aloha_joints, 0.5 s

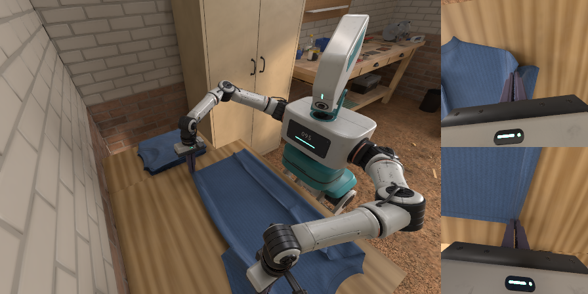R joints 118 37 -122 73 -67 79 -61, 575 -288 50, 7 0 -100, 100 -1 7, 4. L joints 112 28 -117 54 -66 86 -69, 614 284 66, 5 0 -100, 100 0 5, 4. Torso joints 202. Base. Camera 793 389 743, -39 -67 -63, -84 53 -5
[1.954, 0.497, -2.044, 0.948, -1.159, 1.502, -1.206, 0.03, 2.052, 0.644, -2.137, 1.274, -1.161, 1.382, -1.067, 0.03, 0.202, 0.000, 0.000, 0.000]

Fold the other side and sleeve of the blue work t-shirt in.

[2.131, 0.687, -2.053, 1.337, -1.202, 1.468, -1.023, 0.01, 2.194, 0.789, -2.150, 1.571, -1.258, 1.330, -0.912, 0.02, 0.202, 0.000, 0.000, 0.000]
